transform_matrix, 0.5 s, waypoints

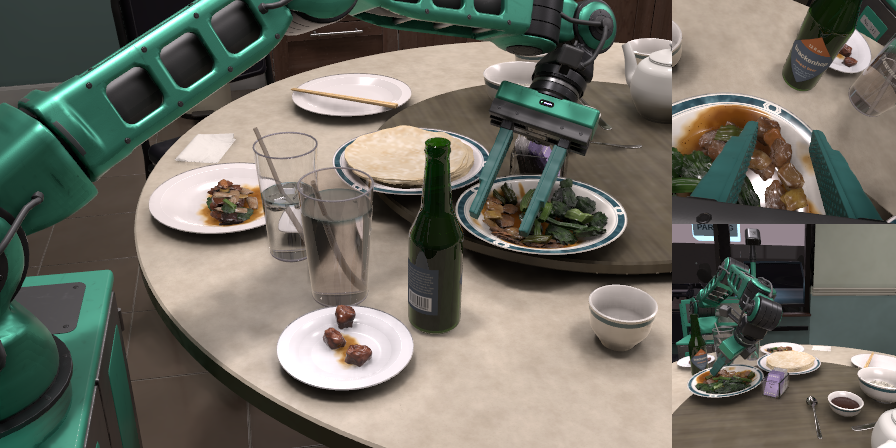R 848 151 72, -51 -52 -68, -81 55 19, 54. Camera 541 -751 589, 9 87 -49, 99 -13 -4
matrix: -0.279 -0.812 -0.513 0.848 -0.653 0.552 -0.518 0.151 0.704 0.191 -0.684 0.072; gripper: 0.054

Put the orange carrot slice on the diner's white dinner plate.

matrix: -0.080 -0.904 -0.419 0.850 -0.719 0.344 -0.604 0.146 0.690 0.253 -0.678 0.084; gripper: 0.050
